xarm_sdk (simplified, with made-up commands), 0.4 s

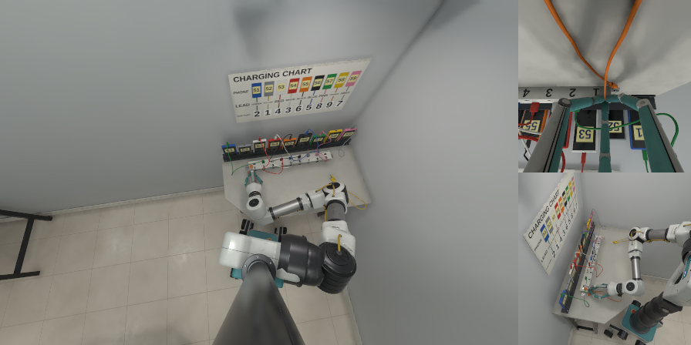R 424 128 39, 79 26 -56, 0 91 41, 1, tips 0 -5 201, 6 5 201, -6 4 201. Base. Camera 37 6 1078, 35 7 -93, 20 -98 0
arm.set_servo_cartesian([424.3, 127.9, 38.6, 144.0, 45.8, 152.6])
arm.set_gripper_position(3)
arm.move_thumb(0.0, -5.5, 200.9)
arm.move_index(5.7, 4.8, 200.6)
arm.move_middle(-5.6, 4.3, 201.3)
base.move(0.0, 0.0, 0.0)

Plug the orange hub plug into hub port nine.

arm.set_servo_cartesian([410.1, 122.0, 59.4, 157.2, 34.0, 160.8])
arm.set_gripper_position(45)
arm.move_thumb(0.0, 9.0, 195.1)
arm.move_index(-9.8, -5.5, 193.9)
arm.move_middle(10.2, -6.1, 193.8)
base.move(-0.1, 0.0, 0.0)
